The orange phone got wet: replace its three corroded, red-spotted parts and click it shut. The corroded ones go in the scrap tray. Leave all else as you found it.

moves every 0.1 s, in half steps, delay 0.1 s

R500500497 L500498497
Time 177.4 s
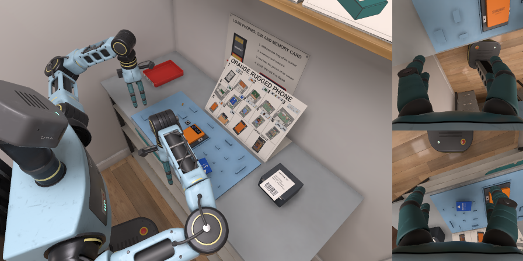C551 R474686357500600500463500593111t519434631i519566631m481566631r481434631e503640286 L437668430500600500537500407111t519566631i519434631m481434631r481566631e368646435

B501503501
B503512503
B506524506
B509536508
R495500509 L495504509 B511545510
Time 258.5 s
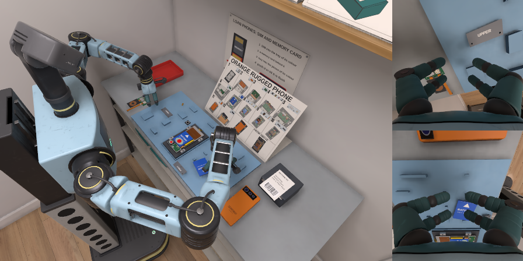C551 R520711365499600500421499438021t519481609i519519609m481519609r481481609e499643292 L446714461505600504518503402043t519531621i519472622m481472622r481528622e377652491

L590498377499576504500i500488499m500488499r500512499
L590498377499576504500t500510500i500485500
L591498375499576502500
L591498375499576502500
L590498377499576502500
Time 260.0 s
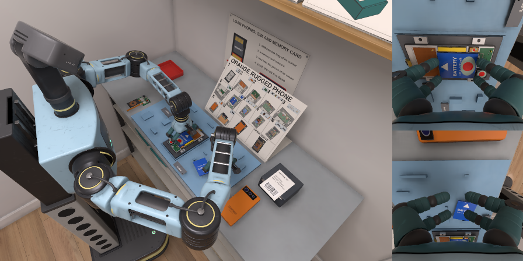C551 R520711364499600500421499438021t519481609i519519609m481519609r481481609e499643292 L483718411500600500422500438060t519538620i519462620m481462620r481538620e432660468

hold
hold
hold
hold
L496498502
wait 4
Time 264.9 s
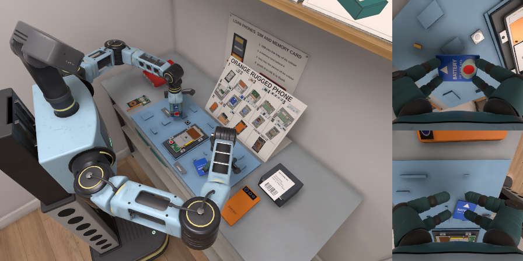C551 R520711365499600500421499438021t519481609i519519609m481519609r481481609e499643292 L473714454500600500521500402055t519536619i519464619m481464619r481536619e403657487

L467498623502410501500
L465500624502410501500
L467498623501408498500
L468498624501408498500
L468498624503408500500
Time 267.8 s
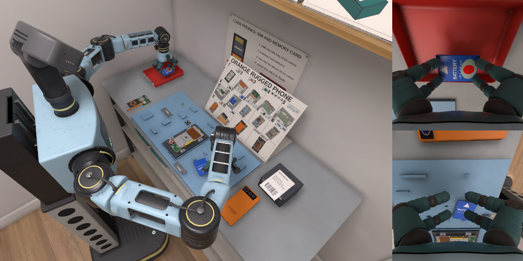C551 R520711365499600500421499438021t519481609i519519609m481519609r481481609e499643292 L454718533500600500579500561055t519536619i519464619m481464619r481536619e390656490

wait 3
L495514496500502500500
L492530493
L492542493500504500500
L495544493500502500500e508508499
L498534496
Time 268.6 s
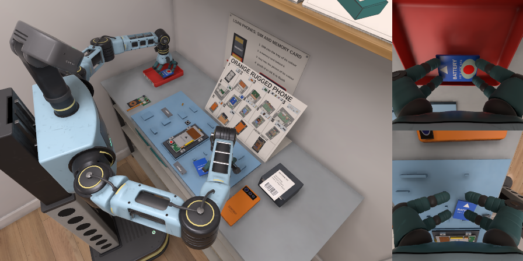C551 R520711365499600500421499438021t519481609i519519609m481519609r481481609e499643292 L453722533500600500580500560055t519536619i519464619m481464619r481536619e390657490

L498524496
hold
hold
hold
hold
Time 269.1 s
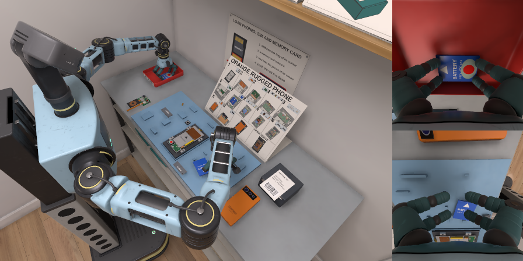C551 R520711365499600500421499438021t519481609i519519609m481519609r481481609e499643292 L453727532500600500580500560055t519536619i519464619m481464619r481536619e391658489

Lt500495499i500507499m500508498r500492498
Lt500498500i500502500m500503500r500497500
Lt500502501i500498501m500498501r500502501
L498496499
L498494499
L498494499i500499501m500499501
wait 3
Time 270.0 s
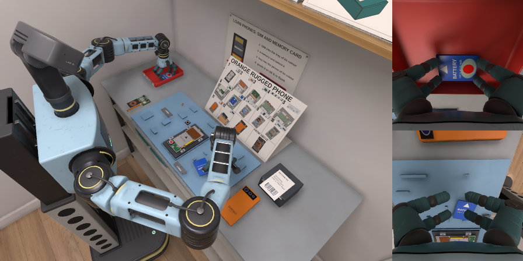C551 R520711365499600500421499438021t519481609i519519609m481519609r481481609e499643292 L453726532500600500580500560058t519537620i519463620m481463620r481537620e391657489

L498472496500502500500t500493495i500508493m500508493r500491493
L500448494t500488490i500512489m500512489r500488490
L500430484500508500500t500489491i500511490m500511490
L502430467500514500500t500491494i500509493m500509493r500491494
L505448437499522502500t500491498i500509497m500509497r500491497
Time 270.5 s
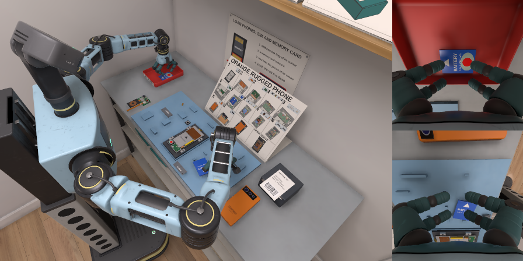C551 R520711365499600500421499438021t519481609i519519609m481519609r481481609e499643292 L453718531500600500582500557034t519525610i519474610m481474610r481525610e388655490

L508466409497528500500t500498499i500503499m500503499r500497499
L512482383496536502500t500491495i500513493m500513493r500488493
L511492366496542502500t500497498i500504498m500504498r500496498
L512496356496548502500t500492495i500511493m500511493r500488493
L513498352494550500500t500499501i500502501m500502501r500498501
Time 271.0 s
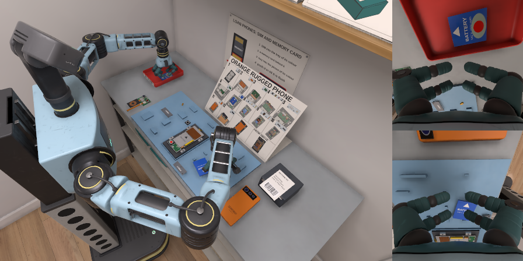C551 R520711365499600500421499438021t519481609i519519609m481519609r481481609e499643292 L456713510500600500593500536015t519516607i519485606m481485606r481515606e382653491

L515500350494550500500t500502502i500497503m500497503r500503503
L515500350494550500500
L515500350494552500500
L515500350494552500500
L515500350494552500500e545510497
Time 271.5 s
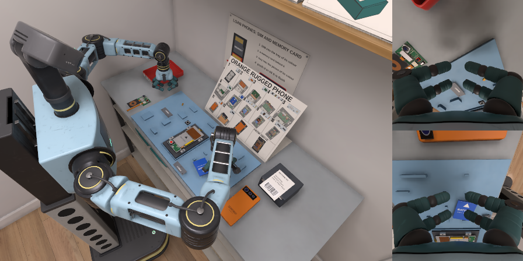C551 R520711365499600500421499438021t519481609i519519609m481519609r481481609e499643292 L459713481499600498600501503019t519518609i519482609m481483609r481517609e383654490

L515500350493550502500e558510495
L515500350496550502500
L515500350496550502500
L513500349494552500500
L515498350494552500500
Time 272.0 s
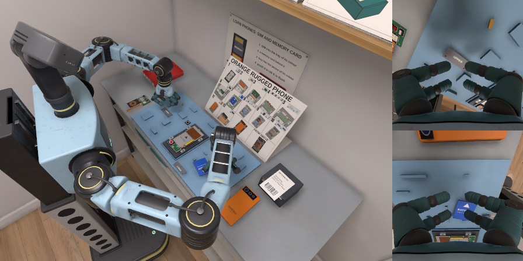C551 R520711365499600500421499438021t519481609i519519609m481519609r481481609e499643292 L461714452497600496595502469019t519518609i519482609m481482609r481518609e395657489

L515498350494552500500
L515498353494550500500
L513500352494550500500
L514500355496550499500
L513500362497546500500
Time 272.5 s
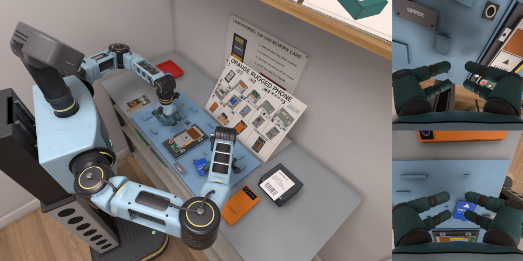C551 R520711365499600500421499438021t519481609i519519609m481519609r481481609e499643292 L464714427495600495581501441019t519518609i519482609m481482609r481518609e410660483

L511502376497540500500
L508514400497532500500
L505528425496524499500
L503536452496516499500
L500536473498512499500
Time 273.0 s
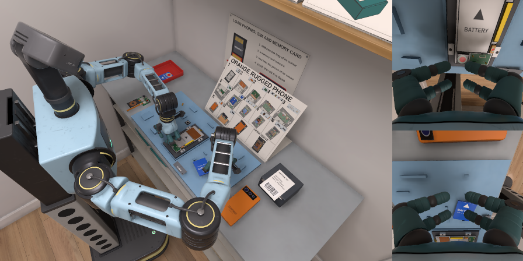C551 R520712364499600500421499438021t519481609i519519609m481519609r481481609e499643292 L466717404493600495564501423019t519518609i519482609m481482609r481518609e427665471

L499526489
hold
hold
L497500500
hold
hold
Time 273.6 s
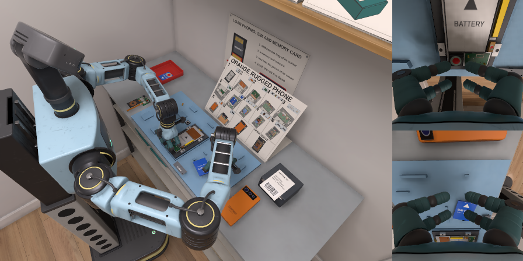C551 R520712364499600500421499438021t519481609i519519609m481519609r481481609e499643292 L466720403493600495561500421019t519518609i519482609m481482609r481518609e428666469

hold
hold
L497500503
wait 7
L496508502
L496514502497498500500
L496514502
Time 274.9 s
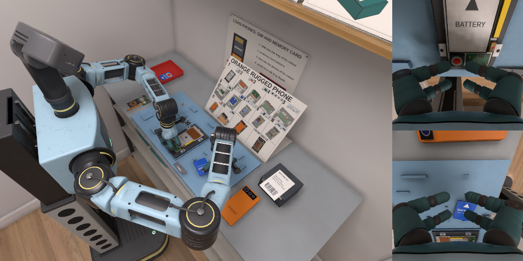C551 R520712364499600500421499438021t519481609i519519609m481519609r481481609e499643292 L466721403493600495561500421019t519518609i519482609m481482609r481518609e427666470

hold
L497504500
hold
hold
hold
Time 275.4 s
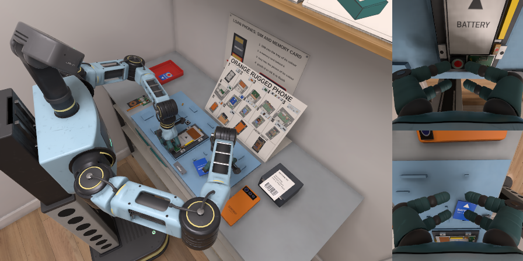C551 R520712364499600500421499438021t519481609i519519609m481519609r481481609e499643292 L466723403493600494562500422019t519518609i519482609m481482609r481518609e427667470

Lt500495500i500505500m500505500r500495500
hold
Lr500495500
Lt500495500i500505500m500505500r500495500
Lt500500501i500505500m500505500r500495500
Li500500501r500495500
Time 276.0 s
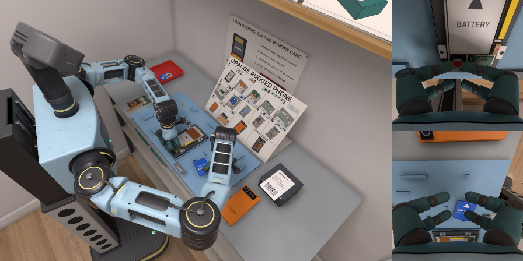C551 R520711364499600500421499438021t519481609i519519609m481519609r481481609e499643292 L466722403493600494562499422011t519514609i519486609m481488609r481512609e427667470

Li500500499m500505500r500495500
Lt500500499m500505500r500495500
Lm500505500
Lt500498499i500503499m500501499r500499499
Lt500496498i500506497m500503496r500497496
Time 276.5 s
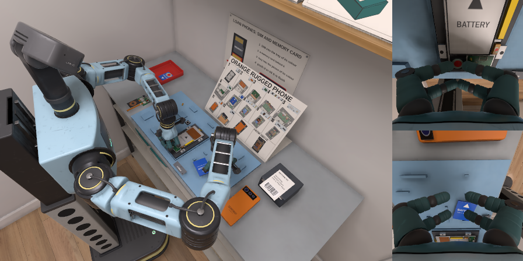C551 R520712364499600500421499438021t519481609i519519609m481519609r481481609e499643292 L466722403493600494562500422011t519514609i519486609m481493609r481506609e427667470

hold
Lm500503497
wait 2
L499496502
L499494502
L499490502
L497486500
L497480500
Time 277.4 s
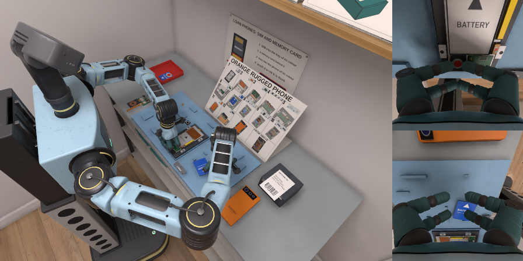C551 R520712364499600500421499438021t519481609i519519609m481519609r481481609e499643292 L466722404493600494562500422011t519514609i519486609m481494608r481506608e427667470

L497482500
hold
hold
hold
hold
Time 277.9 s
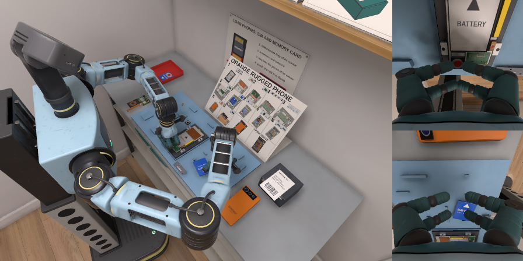C551 R520712364499600500421499438021t519481609i519519609m481519609r481481609e499643292 L466719404493600494562499422011t519514609i519486609m481494608r481506608e427666470

L496482507500496500500
L494468519500492500500
L490466545500484500500
L483474570500478500500
L476486599500470500500
L472494622500462500500
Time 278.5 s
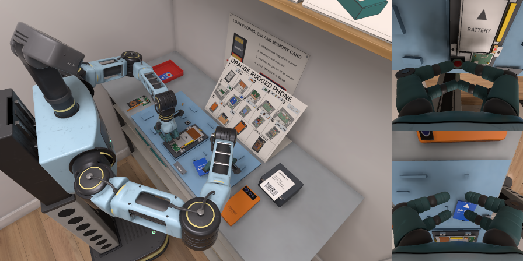C551 R520712364499600500421499438021t519481609i519519609m481519609r481481609e499643292 L465715409494600493567499426011t519514609i519486609m481494608r481506608e423664474

L469498635502456501500e391476564
L468500639502454501500
L466500641502454501500
L468500642502452501500
L468500642502452501500
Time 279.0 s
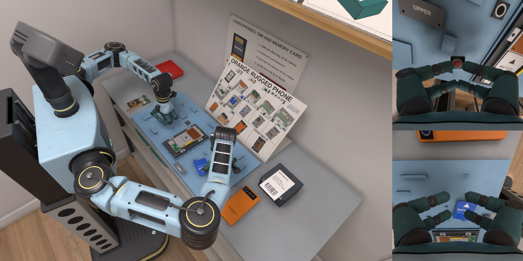C551 R520711365499600500421499438021t519481609i519519609m481519609r481481609e499643292 L460714437496600491587499450011t519514609i519486609m481494608r481506608e398659488

L468500642502452501500
L468500642502454501500
L466500641502454501500
L468498642500452500500
L468498642503452500500
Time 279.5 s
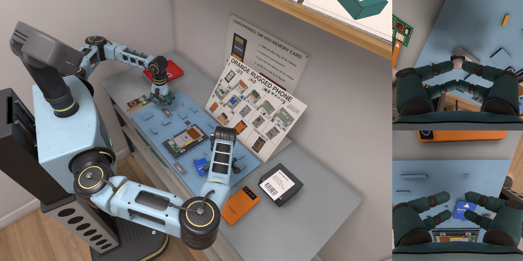C551 R520711365499600500421499438021t519481609i519519609m481519609r481481609e499643292 L454714465498599490598500480011t519514609i519486609m481494608r481506608e380654490

L468498642503452500500
L468500642503454500500
L466500641502454501500i500507495
L466500641502454501500
L468498642503452500500
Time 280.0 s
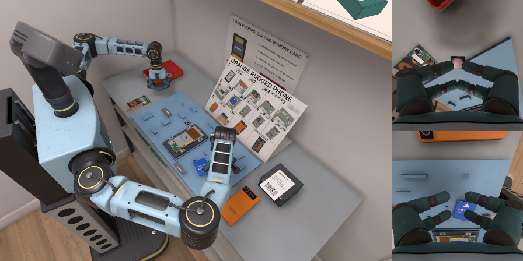C551 R520711365499600500421499438021t519481609i519519609m481519609r481481609e499643292 L449715490501599490600500509011t519514609i519486609m481494608r481506608e372652490

L469498641503452500500
L468500639503452500500
L469500638503454500500
L471500629503458500500
L473502618503462500500e543504506
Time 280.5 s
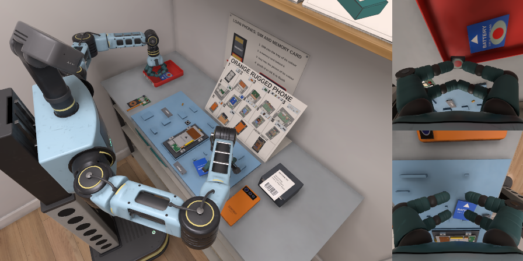C551 R520711365499600500421500438021t519481609i519519609m481519609r481481609e499643292 L443715521504599491590500543011t519514609i519486609m481494608r481506608e374652490

L479512593503470500500
L483524570503476500500
L490530545503484500500
L496532523503490500500
L498524509
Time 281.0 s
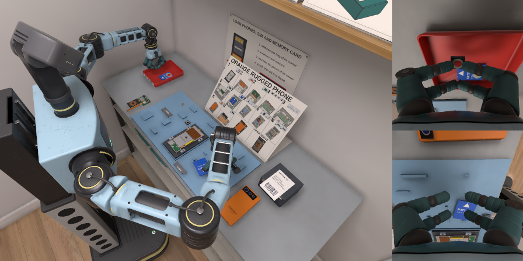C551 R520711365499600500421500438021t519481609i519519609m481519609r481481609e499643292 L439718538506599491581500559011t519514609i519487609m481494608r481506608e380654491

hold
L498504499502498501500
hold
hold
hold
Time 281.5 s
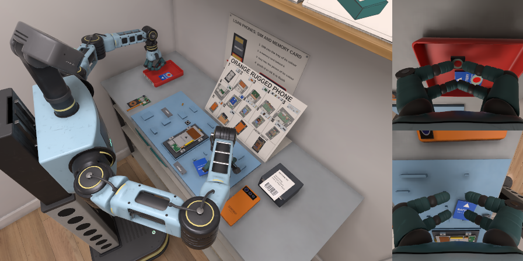C551 R520711365499600500421499438021t519481609i519519609m481519609r481481609e499643292 L439721538505600492580500560011t519514609i519487609m481494608r481506608e381655490

hold
hold
L501496496
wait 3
L498498496
hold
hold
L500498497
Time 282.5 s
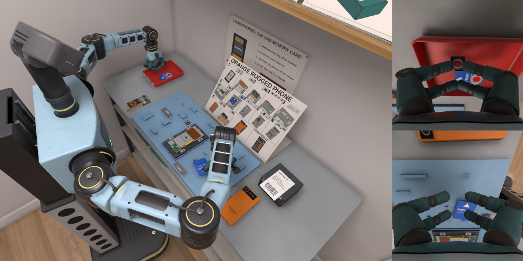C551 R520711365499600500421499438021t519481609i519519609m481519609r481481609e499643292 L440721538505600492580500560011t519514609i519487609m481494608r481506608e381655490

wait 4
L500516497
L501532496
L501542496
L501542496
L500534497
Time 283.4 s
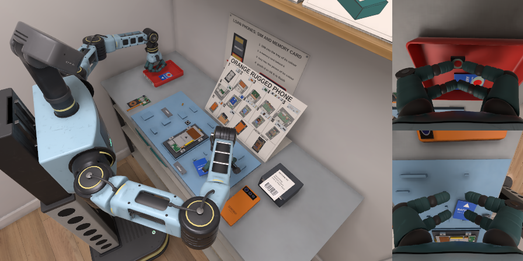C551 R520711365499600500421499438021t519481609i519519609m481519609r481481609e499643292 L440725538505600492580500560011t519514609i519487609m481494608r481506608e382656490

L498524496
L497514497
hold
hold
hold
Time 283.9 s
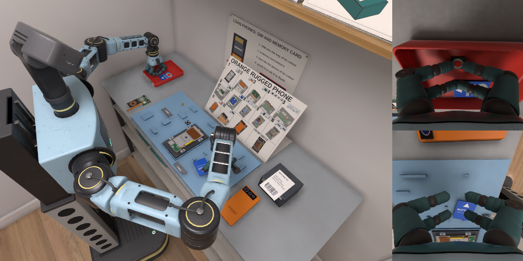C551 R520711364499600500421500438021t519481609i519519609m481519609r481481609e499643292 L440729538505600493580500560011t519514609i519487609m481494608r481506608e383657490

Lt500497499i500505498m500502499r500498499
Lt500499500i500502500m500501500r500499500
Lt500501500i500499500m500499500r500501500
Lt500504500i500497500m500497500r500503500
Lt500505500i500495500m500495499r500505499
hold
Li500496501
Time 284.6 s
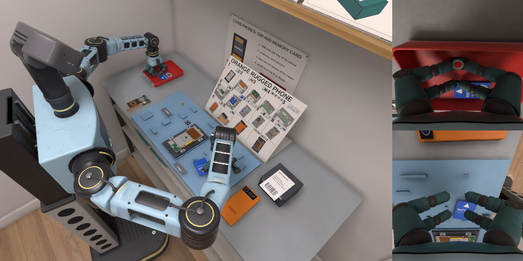C551 R520711365499600500421499438021t519481609i519519609m481519609r481481609e499643292 L440730538505600493580500560017t519518609i519484608m481490608r481510608e383658490

Lm500499500r500501500
Li500500501
L500494497
L500492497i500501500
Lt500499500
Lt500498500i500501500m500495501r500505501
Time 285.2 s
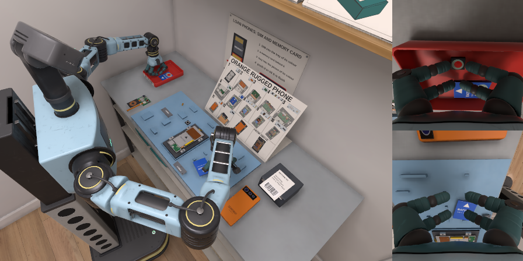C551 R520711365499600500421499438021t519481609i519519609m481519609r481481609e499643292 L440729538505600492580500560020t519519609i519482609m481489607r481511607e383657490

hold
Lr500505501
Lm500497501r500503501
hold
L498494499t500499501i500501500m500500501r500500501
L498470499t500497498i500506497m500505497r500495497
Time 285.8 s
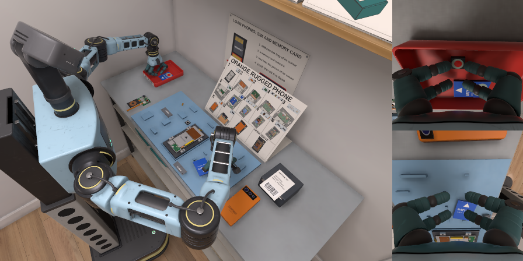C551 R520711365499600500421499438021t519481609i519519609m481519609r481481609e499643292 L440729538505600492580500560017t519517609i519483609m481483609r481517609e383657490

L500444497t500497500i500503500m500503500r500497500
L502426489500510500500t500495497i500507496m500507496r500493496
L506420476500522500500t500501501i500499501m500499501r500501501
L512434450500534500500t500500501i500499501m500499501r500501501
L521454425500546500500
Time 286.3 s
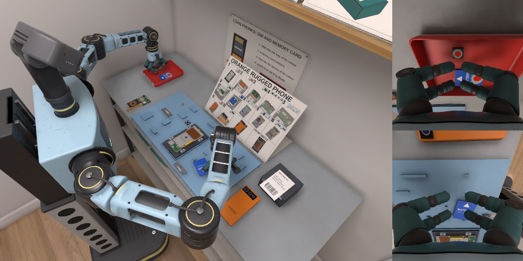C551 R520711365499600500421499438021t519481609i519519609m481519609r481481609e499643292 L441718536505600493583500555009t519514608i519488607m481488607r481512607e379653491

L529474398498562499500t500500501
L536488377497578500500
L540494364497588500500
L543498357497592500500
L543498354497594500500
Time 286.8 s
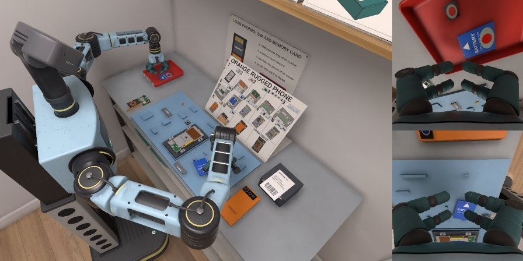C551 R520711365499600500421499438021t519481609i519519609m481519609r481481609e499643292 L447714516501600491599500513011t519514609i519486609m481486608r481514608e375652490

L543498354497596500500
L543498354498596499500e536504502
L542500356498596499500
L542500356497596500500
L542498356497596500500
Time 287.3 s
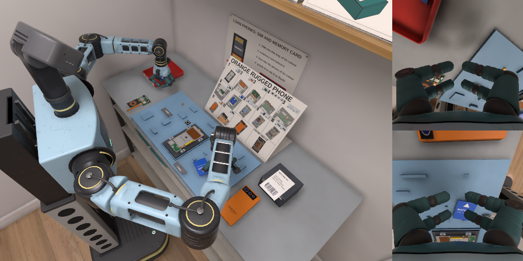C551 R520711365499600500421499438021t519481609i519519609m481519609r481481609e499643292 L455714488496600492587500451011t519514609i519486609m481486608r481514608e382654491

L542498356499596502500
L542498356499594502500
L542498356499594502500
L542498356499594502500
L542498356499594502500
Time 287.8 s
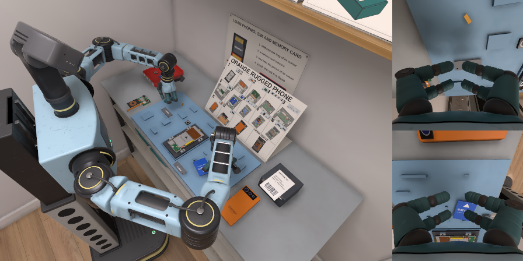C551 R520711365499600500421499438021t519481609i519519609m481519609r481481609e499643292 L463714460491600497540501408011t519514609i519486609m481486608r481514608e398657488

L542498358499594502500e615506457
L541498357500594503500e614506449
L539498359500594503500
L541498357500594503500
L541498360499592502500
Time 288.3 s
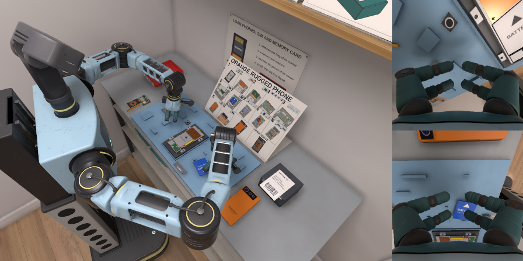C551 R520711365499600500421499438021t519481609i519519609m481519609r481481609e499643292 L471714433488599504477501403011t519514609i519486609m481486608r481514608e421659478

L538498366499588502500
L533500377499578502500
L526512398499564502500
L519526421499548502500
L512534450498534499500
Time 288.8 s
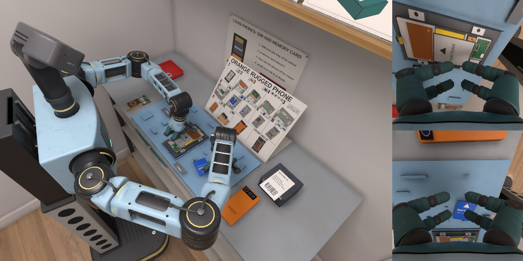C551 R520712364499600500421499438021t519481609i519519609m481519609r481481609e499643292 L478714410489599509433500426011t519514609i519486609m481486608r481514608e435659464

L505534473498522499500
L501524490
L498514496498506499500
hold
hold
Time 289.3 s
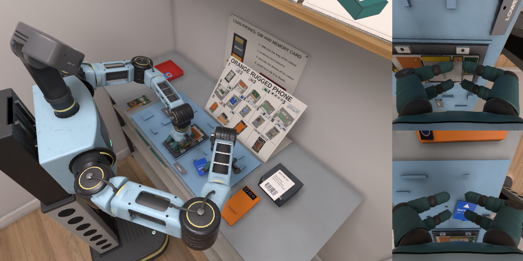C551 R520712364499600500421499438021t519481609i519519609m481519609r481481609e499643292 L480720404491599511422499438011t519514609i519486609m481486608r481514608e438661459

hold
hold
hold
L497498503
L496500505
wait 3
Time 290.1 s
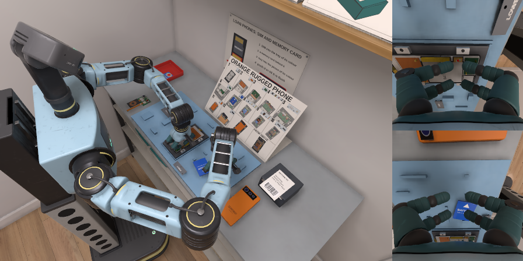C551 R520712364499600500421499438021t519481609i519519609m481519609r481481609e499643292 L480720404491599510422499438011t519514609i519486609m481486608r481514608e438661459

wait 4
L497508500
L498514499501502498500
L498514499
hold
L497504500
